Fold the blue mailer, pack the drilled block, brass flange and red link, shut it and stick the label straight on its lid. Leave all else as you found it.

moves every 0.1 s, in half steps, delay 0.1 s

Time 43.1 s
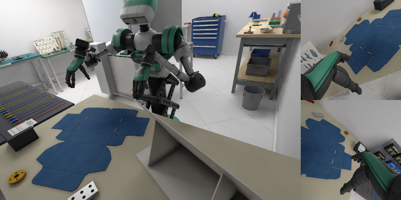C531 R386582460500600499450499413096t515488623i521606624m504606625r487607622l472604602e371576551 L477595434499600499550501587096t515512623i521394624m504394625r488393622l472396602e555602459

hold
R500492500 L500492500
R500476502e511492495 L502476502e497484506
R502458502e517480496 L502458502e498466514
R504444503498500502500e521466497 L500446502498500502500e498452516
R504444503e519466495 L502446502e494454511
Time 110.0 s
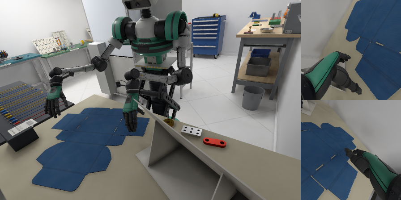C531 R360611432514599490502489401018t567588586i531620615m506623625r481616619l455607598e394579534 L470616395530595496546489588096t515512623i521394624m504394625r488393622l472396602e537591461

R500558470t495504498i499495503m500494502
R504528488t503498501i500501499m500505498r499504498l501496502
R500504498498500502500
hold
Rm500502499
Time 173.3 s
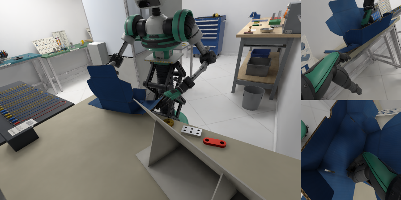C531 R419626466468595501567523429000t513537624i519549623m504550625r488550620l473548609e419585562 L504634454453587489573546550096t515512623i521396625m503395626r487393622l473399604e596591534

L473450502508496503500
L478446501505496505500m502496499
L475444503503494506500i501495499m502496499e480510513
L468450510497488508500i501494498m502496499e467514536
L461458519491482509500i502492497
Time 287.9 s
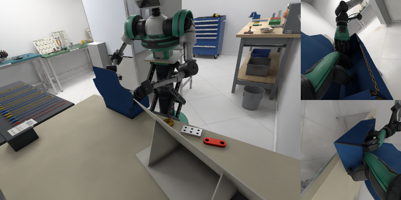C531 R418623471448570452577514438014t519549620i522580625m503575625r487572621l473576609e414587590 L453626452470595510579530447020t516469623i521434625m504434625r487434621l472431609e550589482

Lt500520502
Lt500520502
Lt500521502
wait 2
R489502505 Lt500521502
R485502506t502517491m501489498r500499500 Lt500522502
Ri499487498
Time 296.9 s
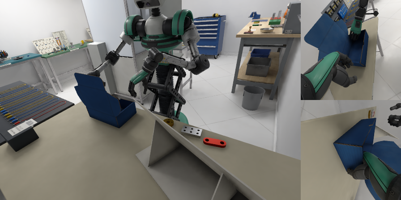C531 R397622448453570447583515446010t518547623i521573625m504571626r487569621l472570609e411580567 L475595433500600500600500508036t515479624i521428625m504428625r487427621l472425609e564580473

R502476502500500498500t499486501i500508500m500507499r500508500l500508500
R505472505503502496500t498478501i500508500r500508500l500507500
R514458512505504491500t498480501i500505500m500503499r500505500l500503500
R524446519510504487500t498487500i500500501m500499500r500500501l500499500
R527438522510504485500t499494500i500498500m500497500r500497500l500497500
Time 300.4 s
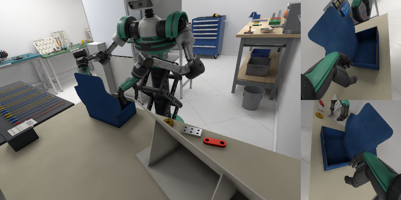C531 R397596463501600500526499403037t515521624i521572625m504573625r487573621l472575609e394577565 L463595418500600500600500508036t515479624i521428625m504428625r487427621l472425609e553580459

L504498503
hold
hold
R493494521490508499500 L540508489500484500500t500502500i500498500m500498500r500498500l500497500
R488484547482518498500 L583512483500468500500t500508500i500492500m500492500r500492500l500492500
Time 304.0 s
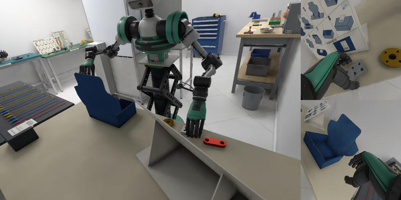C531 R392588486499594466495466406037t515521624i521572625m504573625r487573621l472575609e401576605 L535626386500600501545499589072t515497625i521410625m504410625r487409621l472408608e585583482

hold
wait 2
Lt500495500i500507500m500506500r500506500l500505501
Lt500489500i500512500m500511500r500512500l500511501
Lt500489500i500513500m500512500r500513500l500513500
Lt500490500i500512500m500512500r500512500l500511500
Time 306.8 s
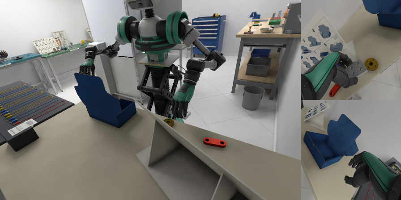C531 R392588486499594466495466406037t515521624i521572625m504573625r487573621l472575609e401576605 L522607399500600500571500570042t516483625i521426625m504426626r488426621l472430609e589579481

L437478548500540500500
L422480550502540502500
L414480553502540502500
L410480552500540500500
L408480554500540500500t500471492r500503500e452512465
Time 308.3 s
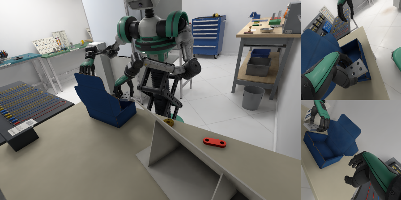C531 R392588486499594466495466406037t515521624i521572625m504573625r487573621l472575609e401576605 L453598436501600500595499468042t515483624i521426625m504426626r487425622l472430609e547580458

L405506529500536502500
L423534514500528502500
L450564495500516502500
L477576491
L495572495
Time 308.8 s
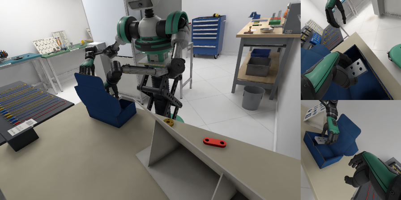C531 R391588486499594466495466406037t515521624i521572625m504573625r487573621l472575609e401576605 L433607440501600500584500445042t515483624i521426625m504426626r487425622l472430609e525576458

L502568498
L504564501
L502550500
L502534500
L500524500
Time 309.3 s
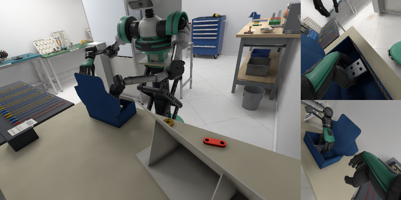C531 R391588486499594466495466406037t515521624i521572625m504573625r487573621l472575609e401576605 L433623439500600500584500446042t515483624i521426625m504426626r487425622l472430609e525580461

L502522500
L502514500
L500504500
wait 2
Lt500485498i500508499m500505499r500502500
Lt500499500i500501500m500501500r500501500
Lt500501500i500499500m500499500r500499500l500499500
Lt500501500i500498500m500498500r500498500l500498500
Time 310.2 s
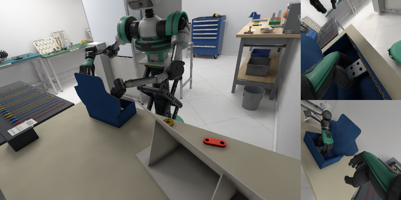C531 R392588486499594466495466406037t515521624i521572625m504573625r487573621l472575609e401576605 L433627439500600500584500446044t515484625i521425626m504425626r487425622l472430609e525581462

Lt500501500i500498500m500498500r500497500l500497500
Lt500502500i500497500m500497500r500497500l500496500
Lt500506500i500493500m500493500r500493500l500489500
Lt500504500i500494500l500488500
Lm500496499
hold
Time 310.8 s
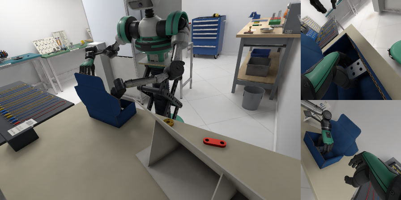C531 R392588486499594466495466406037t515521624i521572625m504573625r487573621l472575609e401576605 L433626439500600500584500446057t515490625i521418626m504418626r487418622l472418609e525581462

Lt500499500
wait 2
L500478500t500506500i500494500m500494500r500494500l501496500
L500452500t500511500i500489500m500489500r500488500l501492498
L500424498t500511500i500489500m500489500r500489500l501492498
L500408498m500494500
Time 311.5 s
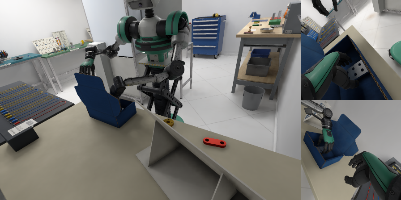C531 R392588486499594466495466406037t515521624i521572625m504573625r487573621l472575609e401576605 L433622439500600500584500446069t515495625i522411626m504411625r487411622l473411609e525580461

L500400500
L506404499500498498500l499498499
L542438488500486498500
L580474477500472500500
L603496472502466500500
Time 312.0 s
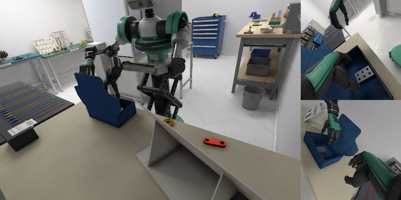C531 R391588486499594466495466406037t515521624i521572625m504573625r487573621l472575609e401576605 L436599438500600499586500449082t515502625i522405626m504405625r487404622l472404607e527575457

L605498470502464500500
L603500470500464498500
L601500471500464498500
L601498471500464498500
L599498471500464498500
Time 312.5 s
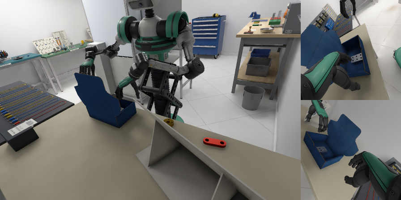C531 R392588486499594466495466406037t515521624i521572625m504573625r487573621l472575609e401576605 L463599430500600500598500479082t515502625i522405626m504405625r487404622l472404606e554580459

L591502470500466498500
L579506470502466500500
L565512469502464500500
L555518467500464498500e541500528
L549520466500464498500
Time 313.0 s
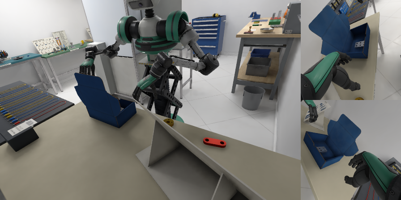C531 R392588486499594466495466406037t515521624i521572625m504573625r487573621l472575609e401576605 L485600423499600500599501512082t515502625i522405626m504405625r487404622l472404606e575579467

L547520466500464498500
L549520466498464498500
L549518468498464498500
L549518468500464500500
L549520468500464500500
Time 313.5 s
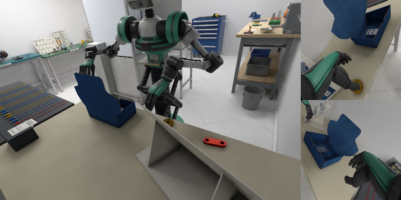C531 R392588486499594466495466406037t515521624i521572625m504573625r487573621l472575609e401576605 L498605414500600500590500544082t515502625i522405626m504405625r487404622l472404606e583578473

L549520466498464500500
L545518470498466498500
L527510481500478498500
L511504493
hold
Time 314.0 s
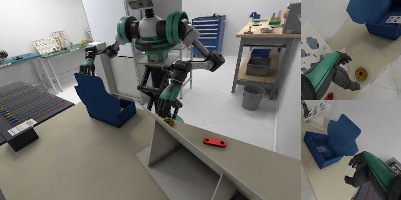C531 R392588486499594466495466406037t515521624i521572625m504573625r487573621l472575609e401576605 L509609406500600500574500568082t515502625i522405626m504405625r487404622l472404606e587579478

hold
L500540502
L500574502
L499574504
L500550500
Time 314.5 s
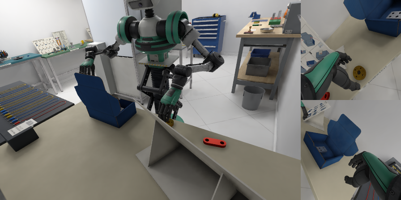C531 R392588486499594466495466406037t515521624i521572625m504573625r487573621l472575609e401576605 L509617406500600501573499568082t515502625i522405626m504405625r487404622l472404606e587581480

L500538502
L502534502
L502522502
L500508500
hold
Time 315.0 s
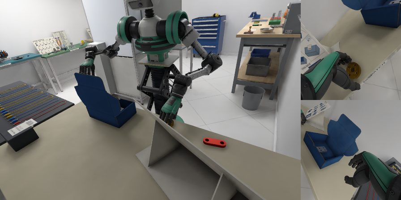C531 R392588486499594466495466406037t515521624i521572625m504573625r487573621l472575609e401576605 L509627406500600500573500568082t515502625i522405626m504405625r487404622l472404606e586583483

hold
Lt500499500i499502500m500503500r500502500l501511503
Lt500493500i499507500m500508500r500508500l501517503
Lt500489500i500511500m500512500r500511500l500511502
Lt500490500i500510500m500512500r500511500l500506500
Lt500490500i500510500m500512500r500512500l500504500
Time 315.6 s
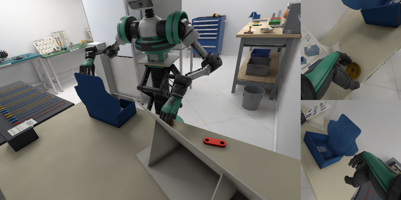C531 R392588486499594466495466406037t515521624i521572625m504573625r487573621l472575609e401576605 L509627406500600500573500568068t515495625i521412626m504413625r487412622l473418609e586583483

Lt500491500i500510500m500505500r500505500
Lt500501500i500499500m500500499r500503500l500499500
Lt500490499i500502499m500501499l500498500
Lt501479497i500508499m500505499
Lt502474495i500513498m500507498
hold
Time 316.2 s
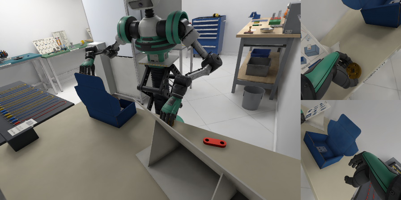C531 R392588486499594466495466406037t515521624i521572625m504573625r487573621l472575609e401576605 L509627406500600500573500568052t515486625i521418625m504420625r487421622l472420609e586583483

Lt502473494i499519497m501513498r500506500l500506500
hold
hold
hold
L500476500
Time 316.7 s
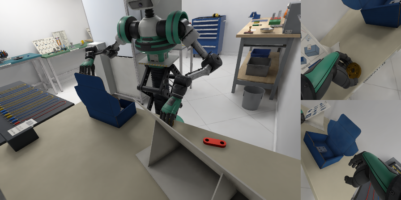C531 R392588486499594466495466406037t515521624i521572625m504573625r487573621l472575609e401576605 L509627406500600500573500568050t515485624i521419625m504421625r487427622l472426609e586583483

L498452502
L490426511
L481414524
L455424536
L429444547e467512477
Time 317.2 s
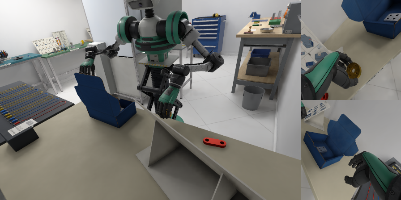C531 R392588486499594466495466406037t515521624i521572625m504573625r487573621l472575609e401576605 L506612410500600500573500568050t515486625i521419625m504421626r487427622l472426609e587581480

L416456551t501474494i499517497
L414456551500502500500
L414456551
L414458551
L409466544t502474495i500516498m500511498
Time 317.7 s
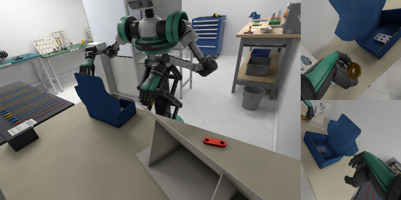C531 R392588486499594466495466406037t515521624i521572625m504573625r487573621l472575609e401576605 L484601423500600500574500568050t515486624i521420625m504422626r487427622l472426609e575584473

L405478533
L400490523i499515498
L395498516500502502500t501475495i499515498m501510497
L393502514
L399508512
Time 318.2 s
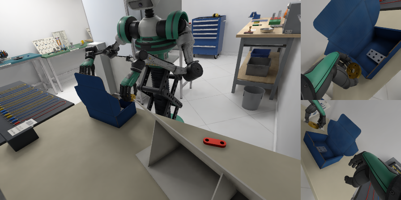C531 R391588486499594466495466406037t515521624i521572625m504573625r487573621l472575609e401576605 L458598430500600500574500567050t515486624i521420625m504422626r487427622l472426609e552587466

L423534500
L453562488
L482576487
L497572495
L502570500
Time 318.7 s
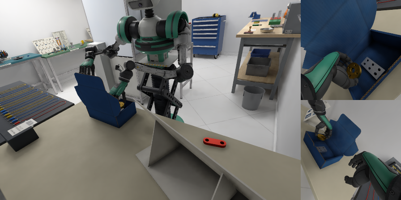C531 R391588486499594466495466406037t515521624i521572625m504573625r487573621l472575609e401576605 L444610429500600500574500567050t515486624i521420625m504422625r487427622l472426609e539589467

L504564501
L502546500
L502528500
L502518498
L502518498
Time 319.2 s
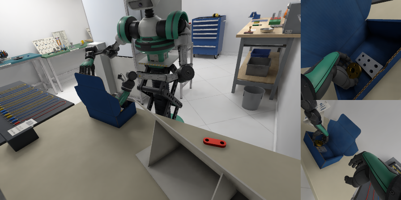C531 R391588486499594466495466406037t515521624i521572625m504573625r487573621l472575609e401576605 L444623429500600500574500567050t515486624i521420625m504422625r487427622l473426609e542592471

L502518500
L500516500
hold
L502502500
hold
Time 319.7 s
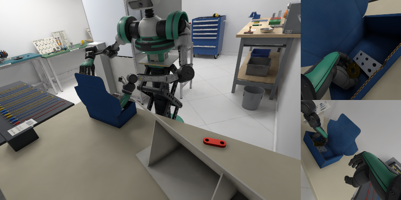C531 R391588486499594466495466406037t515521624i521572625m504573625r487573621l472575609e401576605 L444627429500600500574500567050t515486624i521420625m504422625r487427622l473426609e542592472

hold
Lt501480497i499512499m500508498
Lt500493500i500504500m500503500
L500502500t500501500i500499500m500499500r500499500l500499500
Lt500501500i500499500r500498500l500498500
Lt500501500i500498500m500498500r500497500l500497500
Lt500502500i500498500m500498500r500497500l500497500
Lt500506500i500495500m500494500r500493500l500493500
Lt500506500i500494500m500494500r500487500l500489500
Lt500504500i500497500m500495500r500489500l500489499
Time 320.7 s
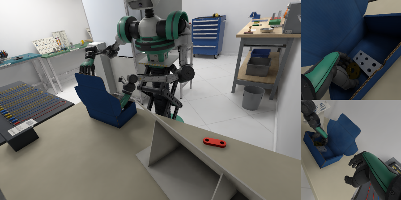C531 R392588486499594466495466406037t515521624i521572625m504573625r487573621l472575609e401576605 L444627429500600500574500567062t515492625i521414626m504416625r487421622l473418609e542592472

Lt500501500m500497500
Ll499496499
Lt500499500l499500500
hold
Ll500502501
Ll499500500
L500494500t500498500i500502500m500503500r500502500l500505501
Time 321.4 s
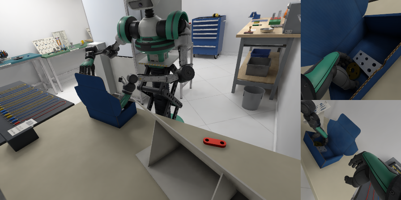C531 R392588486499594466495466406037t515521624i521572625m504573625r487573621l472575609e401576605 L444627429500600500574500567066t515494625i521412626m504413625r487412622l473410609e542592472

L500476500t500496500i500504500m500505500r500504500l500505500
L500452500t500496500i500504500r500504500l500501499
L502426500i500501500m500501500r500503500l499498498
L502408500t500488499i500505499m500503499l499498498
L500398500t500498500i500501500m500501500l499498498
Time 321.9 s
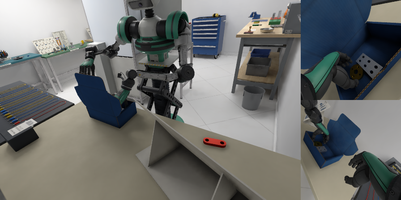C531 R392588486499594466495466406037t515521624i521572625m504573625r487573621l472575609e401576605 L444618429499600500574500567058t515490625i521416626m504417625r487416622l473416611e541591470

L506402499500498498500t500502500i500501500l499499499
L545434494500492498500t500505500
L588472490500486498500
L613496487502482500500
L617498486502482500500
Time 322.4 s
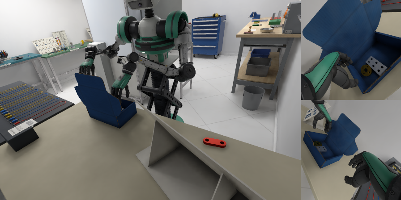C531 R391588486499594466495466406037t515521624i521572625m504573625r487573621l472575609e401576605 L453599428500600500570500571055t515488624i521418625m504418625r487417622l472415609e544588466

L617498486500482498500
L613498485500482498500
L609506471500484498500
L605514456500488498500
L602518445500490498500
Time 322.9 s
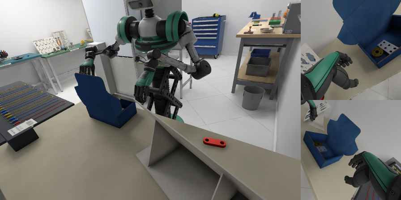C531 R391588486499594466495466406037t515521624i521572625m504573625r487573621l472575609e401576605 L482598423499600500558501581056t515489624i521418625m504418625r487417622l472415609e568587472

L599518443500490500500
L599518443500490500500
L599518443500490498500
L595516438500490498500
L590514434500492500500
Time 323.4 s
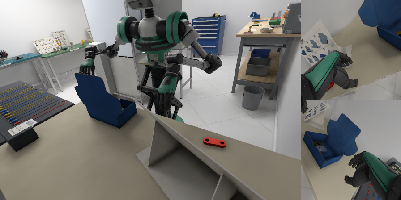C531 R392588486499594466495466406037t515521624i521572625m504573625r487573621l472575609e401576605 L509603408500600500551500586056t515489624i521418625m504418625r487417622l472415609e585582479

L587512427500492500500
L585510423500492500500
L583510423498490498500
L581510422498490498500
L581510422498492500500
